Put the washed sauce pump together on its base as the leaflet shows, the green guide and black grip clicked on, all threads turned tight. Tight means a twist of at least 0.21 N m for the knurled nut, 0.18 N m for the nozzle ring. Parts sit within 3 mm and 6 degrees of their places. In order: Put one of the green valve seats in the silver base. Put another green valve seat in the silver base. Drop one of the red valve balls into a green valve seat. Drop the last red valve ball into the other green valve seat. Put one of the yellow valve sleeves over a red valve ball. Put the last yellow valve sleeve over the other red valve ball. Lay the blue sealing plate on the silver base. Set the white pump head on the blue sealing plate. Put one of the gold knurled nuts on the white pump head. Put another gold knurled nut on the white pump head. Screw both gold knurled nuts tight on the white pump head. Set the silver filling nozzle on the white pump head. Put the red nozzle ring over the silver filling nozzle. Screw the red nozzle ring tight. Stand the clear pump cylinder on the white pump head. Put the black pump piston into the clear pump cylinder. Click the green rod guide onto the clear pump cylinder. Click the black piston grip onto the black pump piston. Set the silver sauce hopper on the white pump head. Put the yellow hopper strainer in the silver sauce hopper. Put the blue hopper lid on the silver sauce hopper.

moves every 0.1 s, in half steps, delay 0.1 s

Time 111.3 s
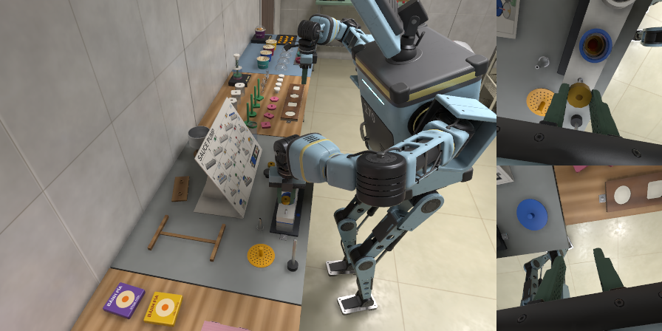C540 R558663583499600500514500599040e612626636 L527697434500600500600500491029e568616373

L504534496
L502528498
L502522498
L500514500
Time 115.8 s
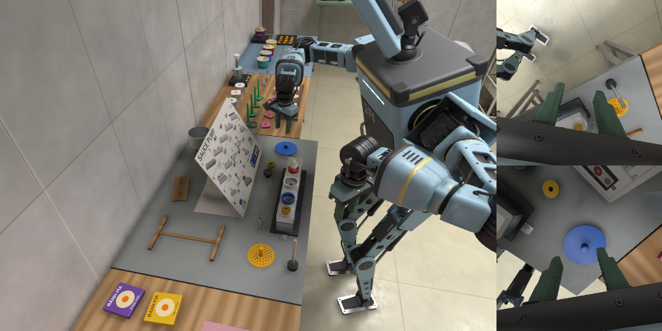C540 R532701539500600500430500571048e558639611 L566673398500600500418500443041e622620344

R457558429498456500500 L566458438
R460556432500460500500 L555464446
R466548444500468502500 L532478468
R475538457500474502500
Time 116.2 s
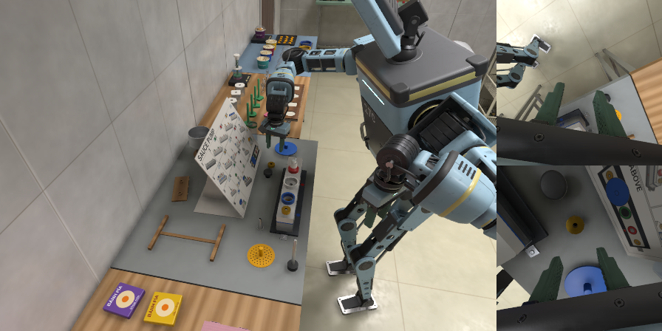C540 R523715522501600500409501542048e545647593 L581664384500600500418500443041e644633345

R487520477
R496506494498496500500
hold
hold
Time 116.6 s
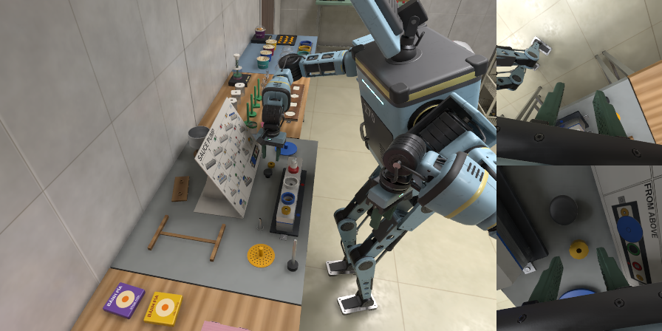C540 R520719518500600500406500534048e544648590 L581663384501600500418501443041e644633345

R502524502
R502550502
R502554502
R500540502
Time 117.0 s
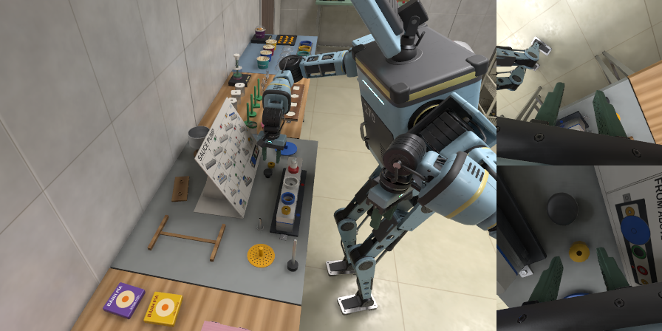C540 R521724518500600500406500534048e545651589 L581663384501600500418501443041e643633345

R500522500
hold
R500500500
R500500500500500500475
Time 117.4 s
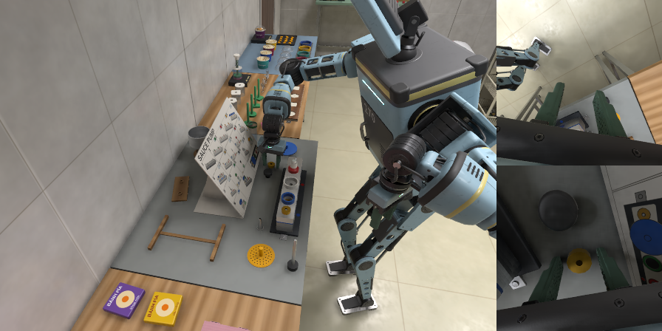C540 R521730518500600500406500534048e545653589 L581663384501600500418501443041e643633345

hold
hold
hold
hold
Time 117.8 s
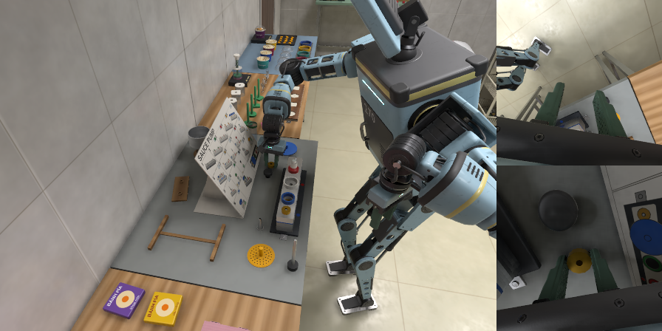C540 R521730518500600500406500534031e545653589 L581663384501600500418501443041e643633345

hold
R502474500500494500500
R502446500500486500500
R506434496500466500500e490458507
R515438491502444500500
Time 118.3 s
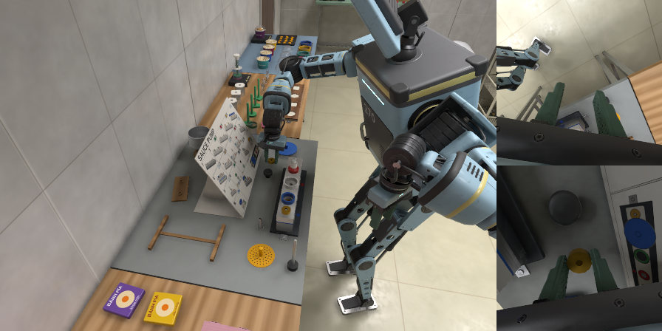C540 R521721518500600499402500522031e544648590 L581663384501600500418501443041e643633345

R523442487502434500500
R529448482500434500500
R535452478500434500500
R541456475502434500500
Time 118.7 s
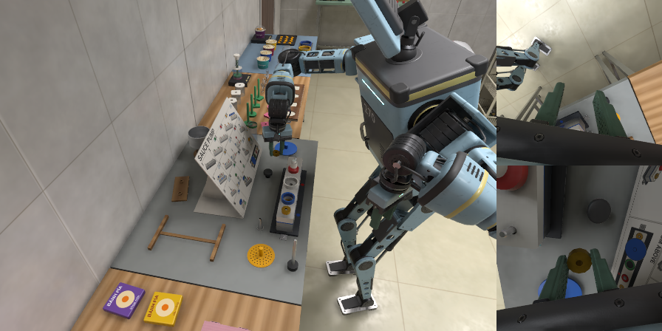C540 R526711515500600500402499479031e543643590 L581663384501600500418501443041e643633345

R544462473502434500500
R546466471500434498500
R546468471500434498500e487478477
R546472471500436500500e486480473
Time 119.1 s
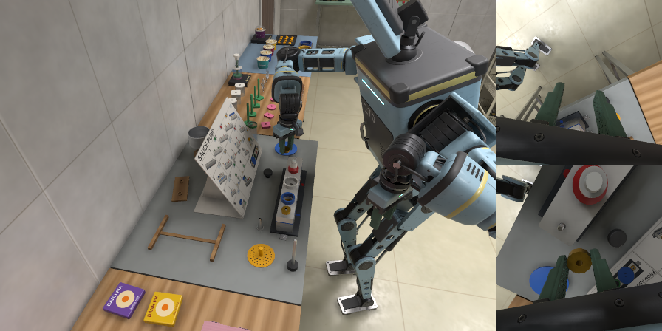C540 R536702509500600500424500435031e540639586 L581663384501600500418501443041e643633345

R541476475500446500500e488484475
R531482480500458500500
R517490491500476500500
hold
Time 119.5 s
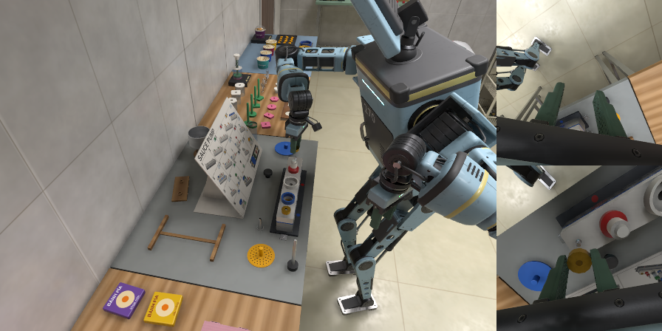C540 R543698504500600500453500412031e538635581 L581663384501600500418501443041e643633345

R500500500
hold
hold
hold
R500514500502500498500
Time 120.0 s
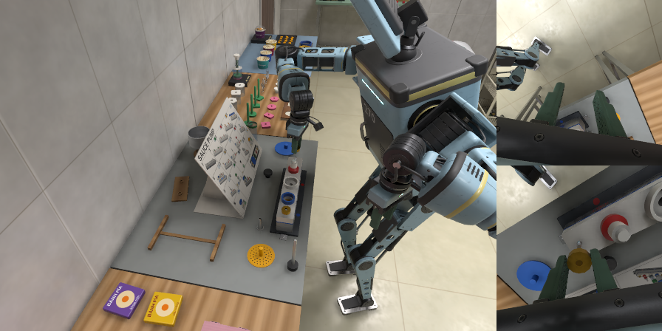C540 R544698504500600500454500411031e538635581 L581663384501600500418501443041e643633345

R500530498
R502534498500500498500
R500528498
R500520500500500498500
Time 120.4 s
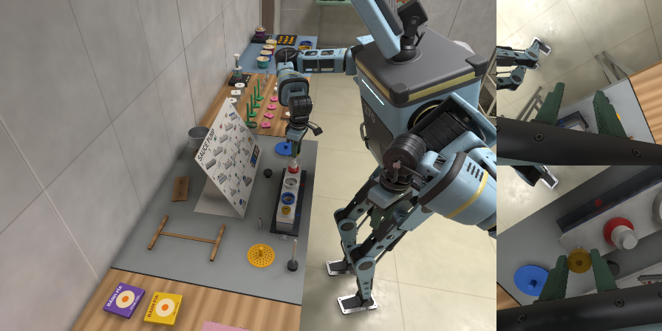C540 R544703504501600500454501411031e538638580 L581663384501600500418501443041e643633345

R500516500
hold
R500502500
hold
